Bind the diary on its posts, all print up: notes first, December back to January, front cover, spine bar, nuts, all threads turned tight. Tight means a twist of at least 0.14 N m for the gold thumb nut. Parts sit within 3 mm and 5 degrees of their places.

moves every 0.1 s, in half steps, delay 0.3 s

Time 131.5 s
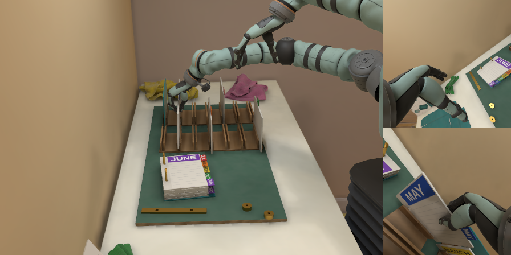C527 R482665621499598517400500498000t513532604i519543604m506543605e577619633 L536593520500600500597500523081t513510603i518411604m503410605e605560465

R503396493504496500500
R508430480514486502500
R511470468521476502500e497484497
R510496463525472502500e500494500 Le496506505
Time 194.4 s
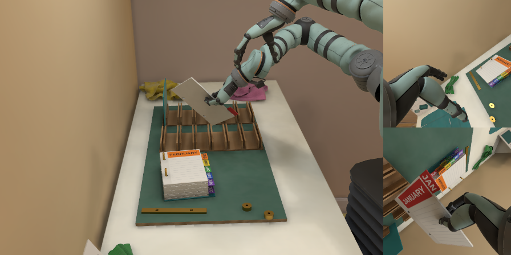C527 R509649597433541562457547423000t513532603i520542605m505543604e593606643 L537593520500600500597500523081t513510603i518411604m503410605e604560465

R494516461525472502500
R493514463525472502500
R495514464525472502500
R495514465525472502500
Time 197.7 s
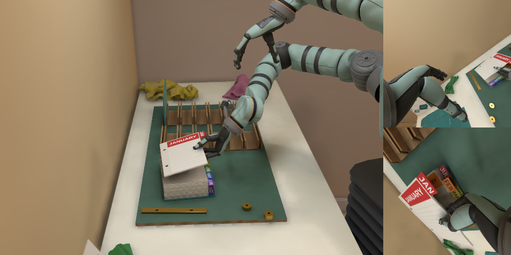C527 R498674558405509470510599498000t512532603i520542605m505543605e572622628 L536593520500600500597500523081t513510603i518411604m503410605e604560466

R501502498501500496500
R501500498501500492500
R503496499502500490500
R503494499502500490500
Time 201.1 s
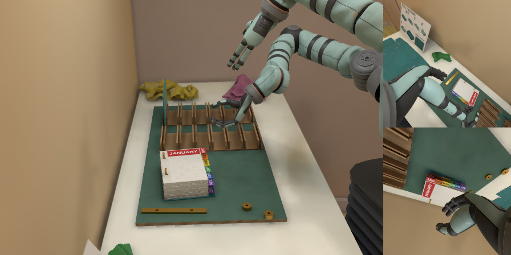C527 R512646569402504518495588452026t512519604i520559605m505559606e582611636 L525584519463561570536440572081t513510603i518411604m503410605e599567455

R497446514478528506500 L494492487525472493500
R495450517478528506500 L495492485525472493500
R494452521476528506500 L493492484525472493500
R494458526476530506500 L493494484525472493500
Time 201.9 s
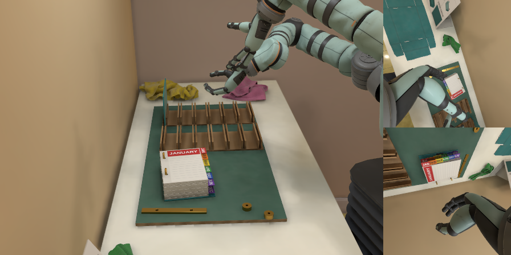C527 R510625578418511557462564433026t512519604i520559605m505559606e581604634 L520581513438540567500414551081t513510603i518411604m503410605e597570450

R488480545475530507500 L496494483523472490500
R489486549475530507500 L496494483523472490500
R488490551478528506500 L497496481524474488500
R488490551478528506500 L497496481524474488500
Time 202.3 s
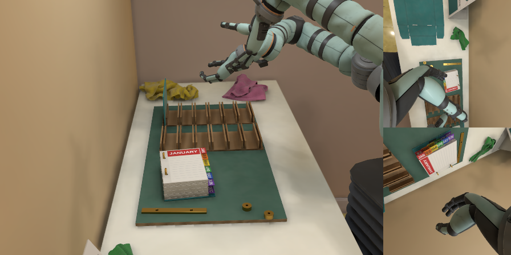C527 R507619587431518571445550434026t512519604i520559605m505559606e583603635 L518580510427534560483407533081t513510603i518411604m503410605e597571448

R486490550476528506500 L497496481524472488500
R485490552475528507500 L499498482524472488500
R487490553477528508500 L499498482522474487500
R489490554478530506500 L499496482522474487500
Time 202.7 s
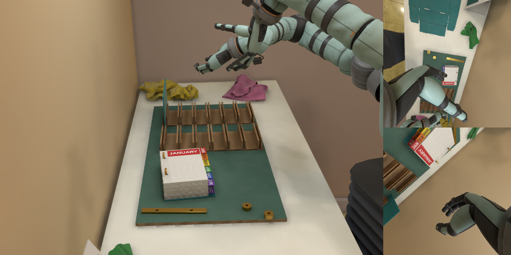C527 R504618599447529580429536440026t512519604i520559605m505559606e585602637 L516579506418531549471405510081t513510603i518411604m503410605e596573446

R487490553478530506500 L499496482524472488500
R487490553478528506500 L499498482525472486500
R487490553476528506500 L499500482523474486500
R487492553475528507500 L500498483523474486500
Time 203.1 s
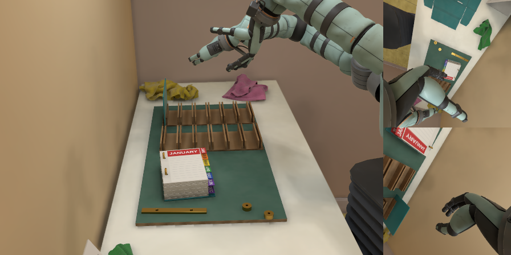C527 R501617611464542583415522452026t512519604i520559605m505559606e587602638 L515579502412531537462409486081t513510603i518411604m503410605e596574445

R487494553477528508500 L500498483523474486500
R487496553478528506500 L500498483522476487500
R489502549478528506500 L500498483520478489500
R490508546478526506500 L501498487515484491500
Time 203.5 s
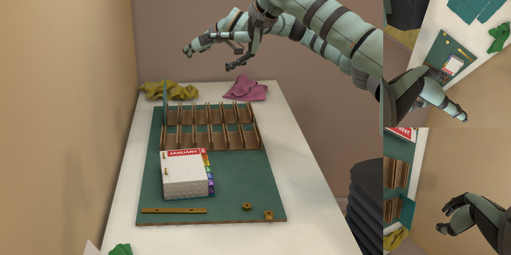C527 R498616623480556580406511469026t512519604i520559605m505559606e587602638 L514579498409535524458418462081t513510603i518411604m503410605e595576443

R492512542481524505500 L501498492509490493500
R495510533487518506500e493498495 L504498495
R499504519492512503500 L505498498502498501500
R501498507
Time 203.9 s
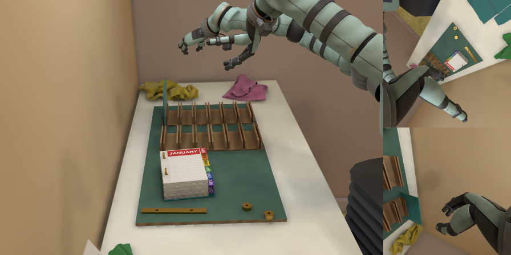C527 R495618634494569572401503488026t512519604i520559605m505559606e586602637 L513580495410540515459428443081t513510603i518411604m503410605e595577441

hold
hold
hold
hold
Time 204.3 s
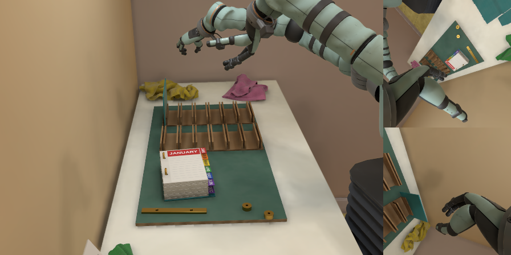C527 R494620640499574567400500498026t512519604i520559605m505559606e585602637 L513580495410541513460430441081t513510603i518411604m503410605e595577441

hold
L506496496
L508494497
hold
L505496498
hold
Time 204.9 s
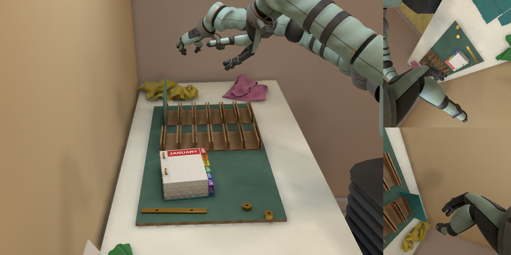C527 R494621640499574567400500498026t512519604i520559605m505559606e585602637 L513580494410541513460430441081t513510603i518411604m503410605e595577440

hold
B499497500
B497488500
B495476500
B494472500
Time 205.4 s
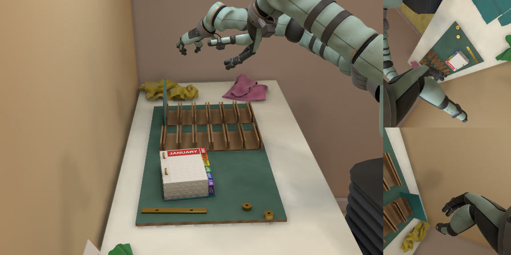C527 R494620640499574567400500498026t512519604i520559605m505559606e585602637 L513580494410541513460430441081t513510603i518411604m503410605e595577440

B496479500
hold
hold
hold
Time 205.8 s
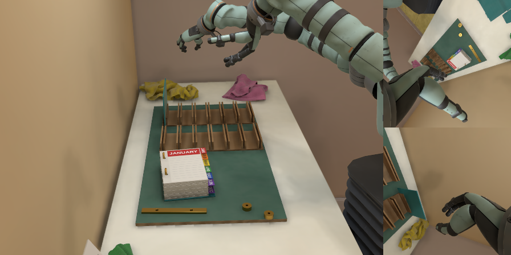C527 R494620647499574567400500498026t512519604i520559605m505559606e585602646 L514580502410541514460430441081t513510603i518411604m503410605e595577449

hold
hold
hold
hold
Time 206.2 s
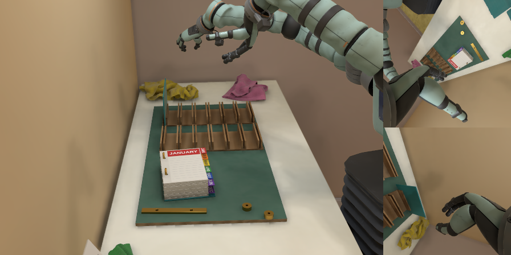C527 R494620649499574567400500498026t512519604i520559605m505559606e585602648 L513580504410541513460430441081t513510603i518411604m503410605e595577450

hold
hold
hold
R503498497 L503502497
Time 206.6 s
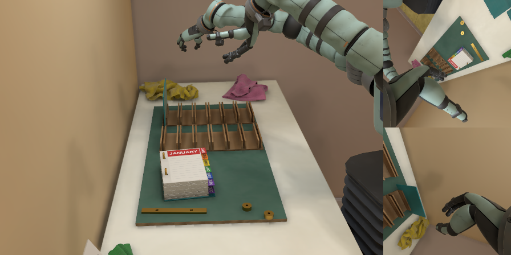C527 R494621651499574567400500498026t512519604i520559605m505559606e585602648 L513579506410541513459430441081t513510603i518411604m503410605e595577451

R501514503e492522499 L501512503e494514504
R501530503e487544499 L499528502e489530500
R500542500501500498500e485560500 L498542499501500498500e485546494
R497548497e487560501 L497550497e485550490
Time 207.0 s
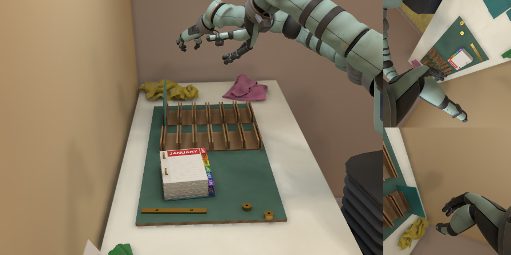C527 R494621650499574567400500498026t512519604i520559605m505559606e585602648 L513580504410541513460430441081t513510603i518411604m503410605e595577451

R500554496e490558503 L500558494e485554483
R503548497500500500500e492556503 L504552495500500500500e484554485
R504542500e492554503 L505542498e482550491
R504532500e491544501 L504532500e484542496
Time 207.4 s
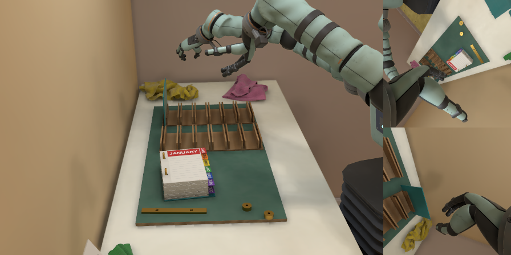C527 R493631650500574567400501498026t512519604i520559605m505559606e583613648 L512590505410542514459431441081t513510603i518411604m503410605e593586449

R504532500e491542501 L504532500e485542494
R504532500e491544501 L505534498e485544494
R504532500e493544501 L505534498e485544494
R505534498e494546500 L504536500e483548493
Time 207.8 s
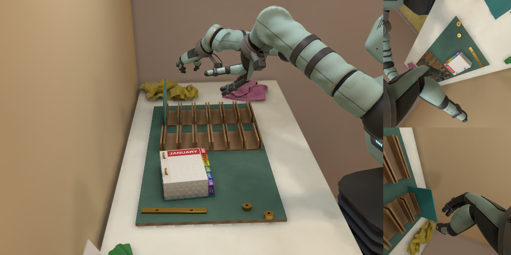C527 R493642650500574567400501498026t512519604i520559605m505559606e582626650 L512602505410542513459431441081t513510603i518411604m503410605e589599445

R504528500e496542500 L506528500e484544496
R506516500499500502500e496538499 L509516499499500502500e487538499
R509502499e496526499 L513502501e493522501
R509494499e494516500 L511494500
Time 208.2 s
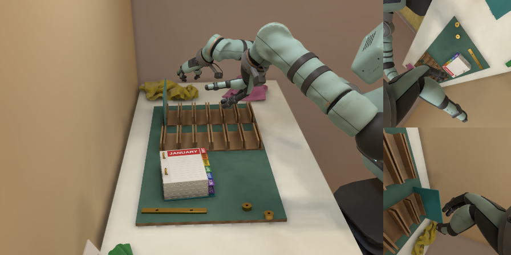C527 R493650650500574567400502498026t512519604i520559605m505559606e583633650 L512609505410542513459431441081t513510603i518411604m503410605e587606443

Re494506500
hold
hold
hold
